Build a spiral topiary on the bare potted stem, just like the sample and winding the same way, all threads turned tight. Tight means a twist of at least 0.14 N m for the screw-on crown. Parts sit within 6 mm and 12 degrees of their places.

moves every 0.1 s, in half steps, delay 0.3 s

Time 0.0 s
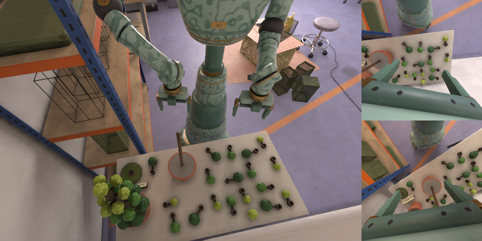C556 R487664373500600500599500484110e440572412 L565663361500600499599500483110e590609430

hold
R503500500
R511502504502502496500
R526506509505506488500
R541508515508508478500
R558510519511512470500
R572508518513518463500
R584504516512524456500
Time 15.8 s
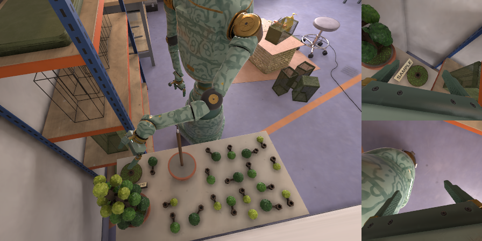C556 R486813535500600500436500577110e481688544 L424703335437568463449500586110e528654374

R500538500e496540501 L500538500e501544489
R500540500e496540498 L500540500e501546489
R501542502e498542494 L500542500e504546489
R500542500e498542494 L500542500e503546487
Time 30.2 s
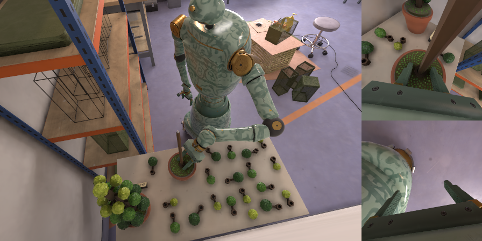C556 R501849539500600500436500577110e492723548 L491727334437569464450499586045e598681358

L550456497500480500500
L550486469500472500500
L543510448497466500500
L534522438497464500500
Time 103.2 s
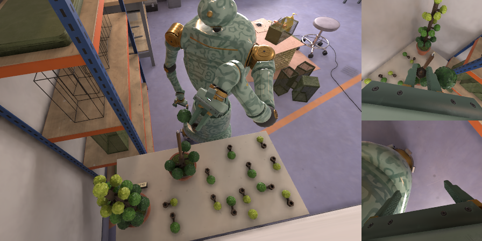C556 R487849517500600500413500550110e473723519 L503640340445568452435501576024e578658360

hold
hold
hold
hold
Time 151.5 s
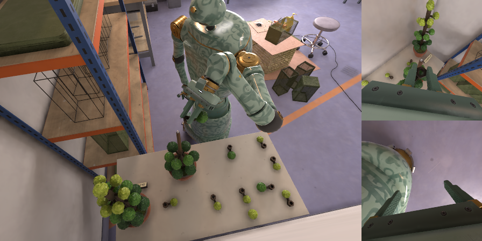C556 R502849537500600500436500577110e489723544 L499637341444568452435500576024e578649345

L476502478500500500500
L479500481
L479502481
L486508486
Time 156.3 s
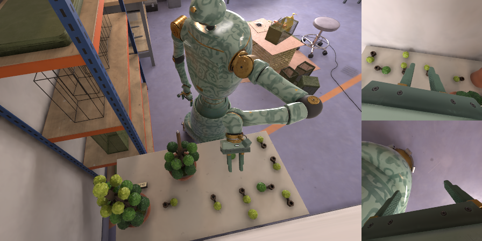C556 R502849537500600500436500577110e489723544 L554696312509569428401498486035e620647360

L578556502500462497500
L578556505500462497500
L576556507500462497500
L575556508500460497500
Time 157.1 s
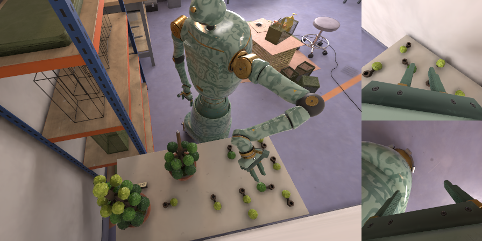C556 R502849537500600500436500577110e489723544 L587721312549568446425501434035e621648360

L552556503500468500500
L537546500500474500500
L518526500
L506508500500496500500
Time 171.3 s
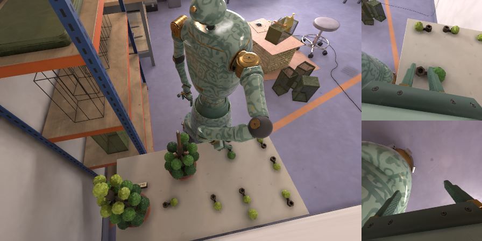C556 R502849537500600500436500577110e490723543 L564748368573568502503500400031e575663346

L500504500
hold
hold
L500498500500500500487
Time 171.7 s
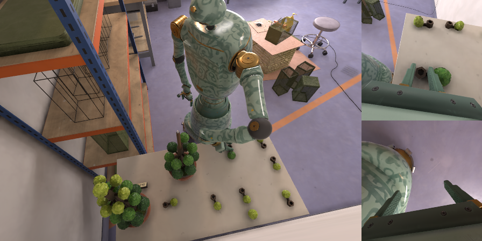C556 R502849537500600500436500577110e490723543 L565752368573568502503500400031e575665347

hold
hold
hold
L500494500500500500492
L500470500
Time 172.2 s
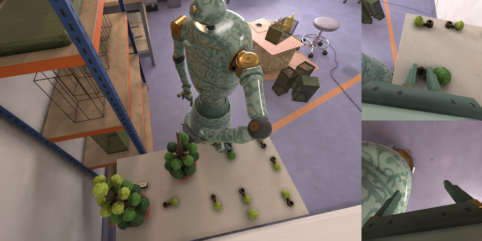C556 R502849537500600500436500577110e490723543 L565752368573568502503500400024e575665347

L498442501500502500500e525472495
L486430502500510500500e512472495
L470432502500522500500e483470496
L456438500502532499500e459468495
L452444502502536499500e448470497
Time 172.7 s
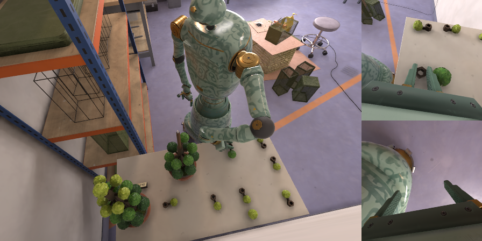C556 R502849537500600500436500577110e489723543 L565746368573569502502500400024e577662346

L453446500502538499500
L452448499503538500500
L452448499503536500500
L452446499501536502500
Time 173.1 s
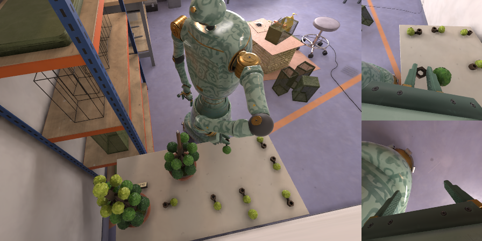C556 R502849537500600500436500577110e489723544 L556731368571569484478501403024e568653346

L453446497501538502500
L455446496503538500500
L455446496504536502500
L454444495503536503500
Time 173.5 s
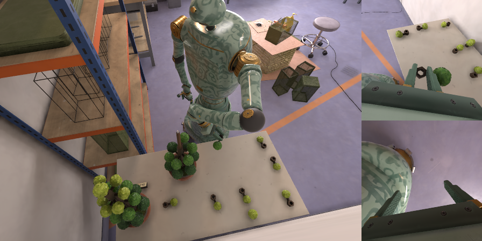C556 R502849537500600500436500577110e489723544 L545719368563570467451502413024e559645347

L455442493501538502500
L456442495501538502500e488454513
L456442495501536504500e494446515
L458442494501536504500e504448515
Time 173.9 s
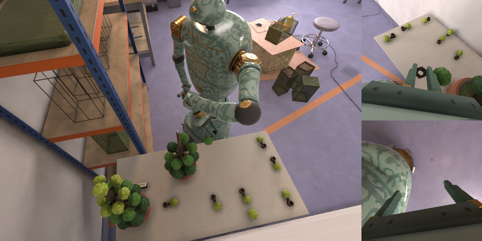C556 R502849537500600500436500577110e489723544 L535707367551572452429503429024e555635349

L458440491500538503500e507450515
L460440492498538501500
L460438492497536503500
L461438491498536504500e525468508
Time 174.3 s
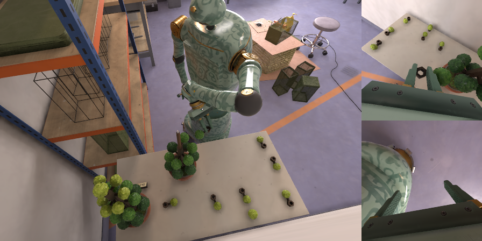C556 R502849537500600500436500577110e489723544 L526695365534573441412502452024e555624352

L461438488498536504500
L464436488497536503500
L466436487496538501500e536488499
L467436486496538501500
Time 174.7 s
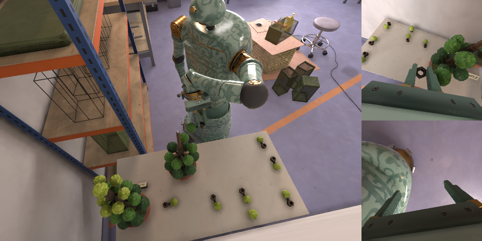C556 R502849537500600500436500577110e489723544 L517681364515573433402500478024e560618354

L469434485497538503500
L470436483497536503500
L473436481496536501500
L475436479496538501500
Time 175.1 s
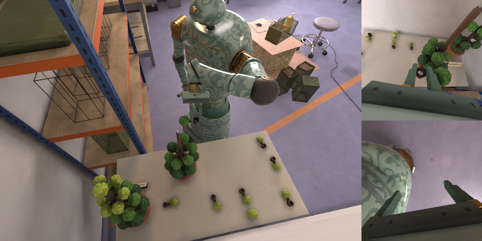C556 R502849537500600500436500577110e489723543 L509667361495572431400499506024e568618353

L481436477496538501500
L484436474496536501500
L487438469496536501500
L492442465496538501500
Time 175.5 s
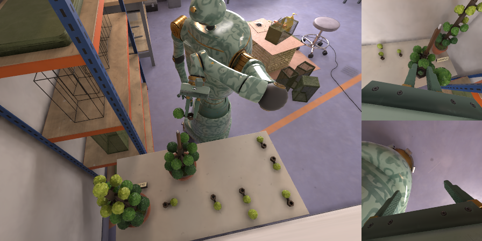C556 R502849537500600500436500577110e489723543 L503653357475570433406498534024e575624350

L499448459497538500500
L503456453497538500500e530546496
L500474453497534500500e523552493
L495492457498528501500e515546496
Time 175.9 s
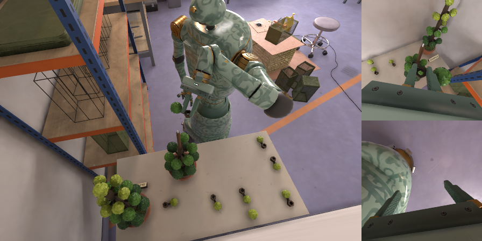C556 R502849537500600500436500577110e489723543 L501640350457569441419499558024e582632348

L495500473498516501500
hold
hold
hold
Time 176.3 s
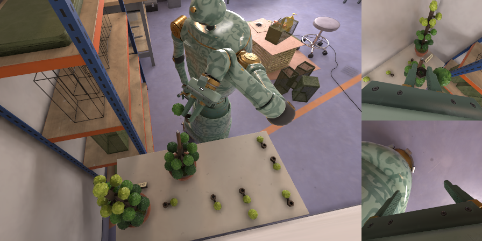C556 R502849537500600500436500577110e490723543 L500636340445568452434499575024e586641347

hold
hold
L486500493
L473502483500502500500
L469506479
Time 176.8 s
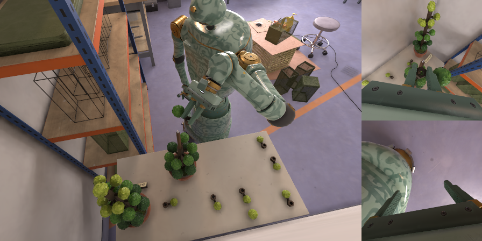C556 R502849537500600500436500577110e490723543 L500636340444568452435500576024e586641347

L473504481
L476504484
L477504485
L483510489
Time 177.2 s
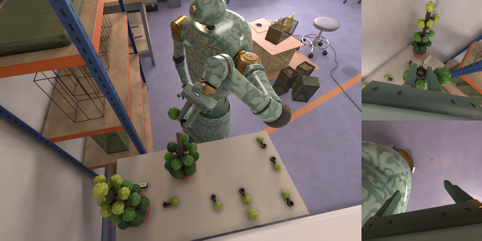C556 R502849537500600500436500577110e490723543 L495637337444568453435500576024e581643346

L491514492
L497518497
L500522500
L500524500
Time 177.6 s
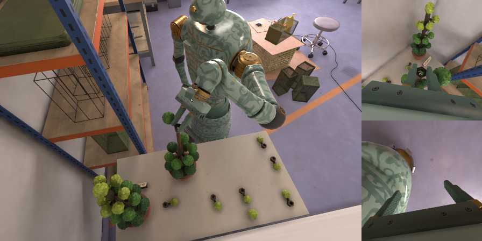C556 R502849537500600500436500577110e490723543 L490638334444568453435500576024e578644346

L501526502
L501536502
L500548500
L500566500
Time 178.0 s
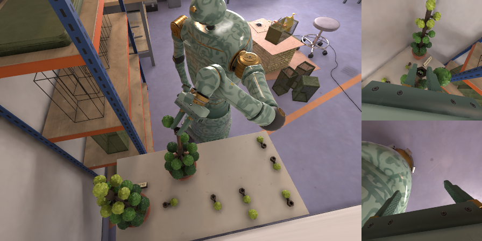C556 R502849537500600500436500577110e490723543 L490644333444568453435500576024e580647346

L501580502
L501588502
L500586500
L500568500
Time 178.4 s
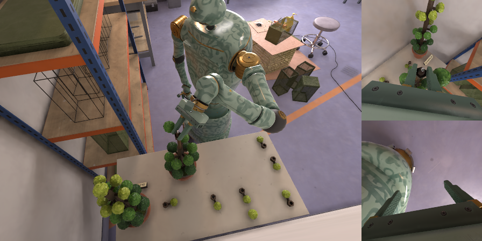C556 R502849537500600500436500577110e490723543 L490656333444568453435500576024e584654346

L501544502
L501526502
L501516502
L500508500
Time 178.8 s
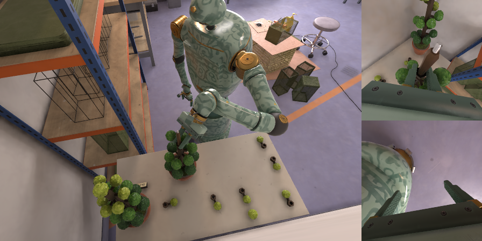C556 R502849537500600500436500577110e490723543 L490672333444568453436499576024e588660347

hold
hold
L500506500500500497510
L500506500500500497507
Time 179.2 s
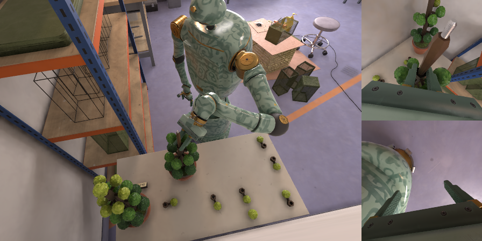C556 R502849537500600500436500577110e490723543 L490675333443567452435499576024e589660347

L500504500
hold
L508490506
L523466518
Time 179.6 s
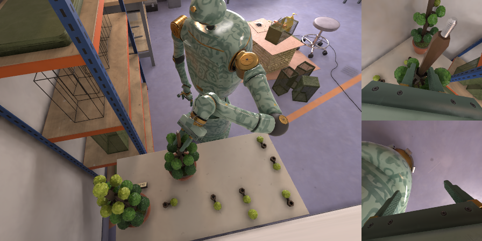C556 R502849537500600500436500577110e490723543 L490675333444567452435500576031e589660347

L541448521502496499500
L557454515502486499500
L567474499503476497500
L573500481505468496500
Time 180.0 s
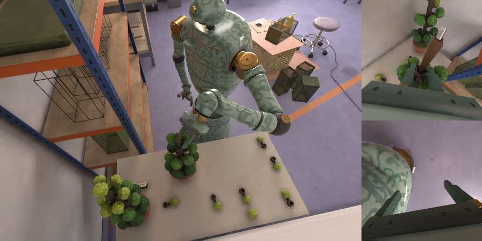C556 R502849537500600500436500577110e490723543 L495669336445568452435500576031e592657348

L575518468506462495500
L574530467506460495500
L570538468506462495500
L565542469506462495500
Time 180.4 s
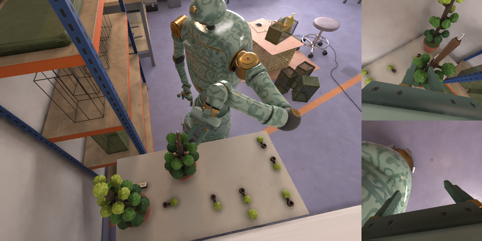C556 R502849537500600500436500577110e490723543 L510668333458571443420499559031e600653350

L561546470506462495500
L558550472506462498500
L556556474506462498500
L553558476506462498500
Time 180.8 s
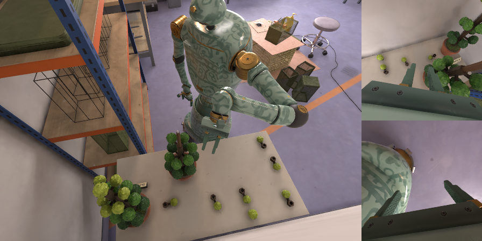C556 R502849537500600500436500577110e490723543 L524677326477575437406500534031e607653352

L550560479507462499500
L549562480507462499500
L547562481507464499500
L545564485508464501500
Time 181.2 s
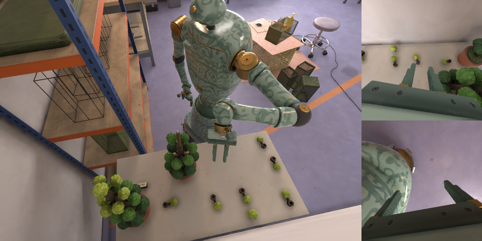C556 R502849537500600500436500577110e490723543 L534688321494577437400500510031e609653354

L542566488508462501500
L541566489508462501500
L539566491507464502500
L538568492507464502500
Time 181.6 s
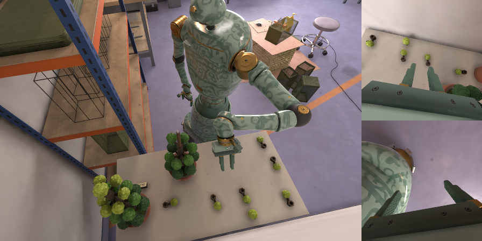C556 R502849537500600500436500577110e490723543 L545704317513582443402500478031e610656354

L536568493507462502500
L535568492507462502500
L535568492507464505500
L535570492507464505500
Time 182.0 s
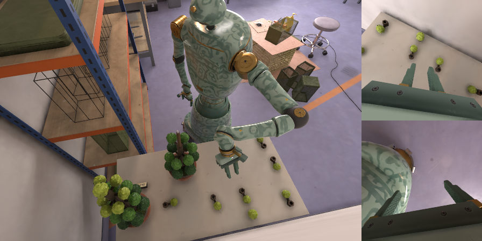C556 R502849537500600500436500577110e490723543 L552717314525584452411501455031e609658354

L532564491505464503500
L526556491503468503500
L518538493503480503500
L509516495501492502500
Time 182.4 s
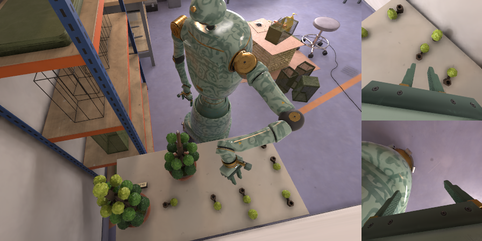C556 R502849537500600500436500577110e490723543 L561734312535587466429502430031e606663353

hold
hold
hold
hold
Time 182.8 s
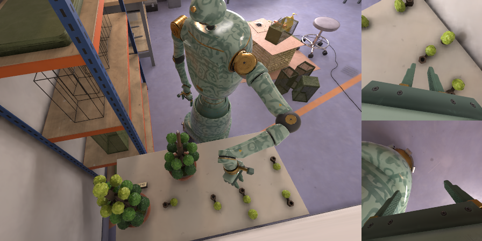C556 R502849537500600500436500577110e490723543 L563739311537588471436502423031e605665353

hold
L498498501
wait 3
L514520488498500501504
L526542478e500502500
L528552477498500501500
L520550483
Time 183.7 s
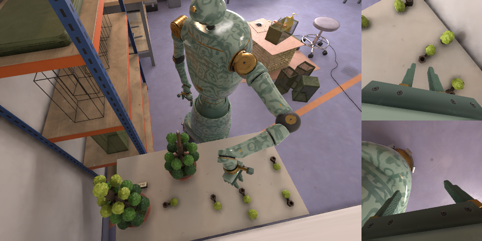C556 R502849537500600500436500577110e490723543 L564741310537588470436501423035e605666353

L514540491
L506528495498500501500
L502514499
L500504500
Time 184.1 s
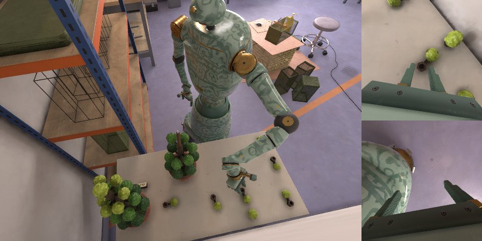C556 R502849537500600500436500577110e489723543 L568751306537588470436500423035e604668353

hold
hold
L501498502500500500483
hold
hold
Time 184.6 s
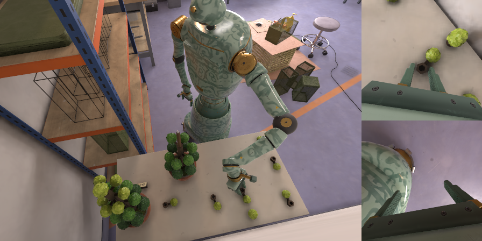C556 R502849537500600500436500577110e489723543 L568753306536588470436500423035e604669353

hold
L500484500
L500454500500500500492
L497424500500508500500
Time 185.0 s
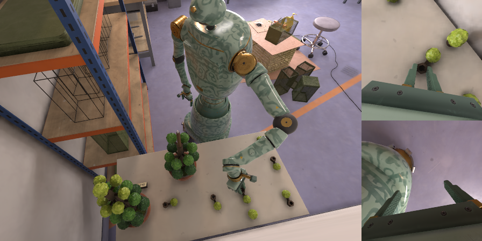C556 R502849537500600500436500577110e489723543 L569753306536588470436500423024e604669353

L494406502500520500500
L488398507500530500500
L482398513500536500500
L474402519502538499500
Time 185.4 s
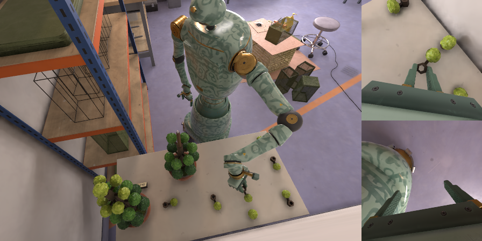C556 R502849537500600500436500577110e489723543 L568739306534588467431499428024e609662354

L467404526502538499500
L460408531500536500500
L456410535500536500500
L454410539500538500500
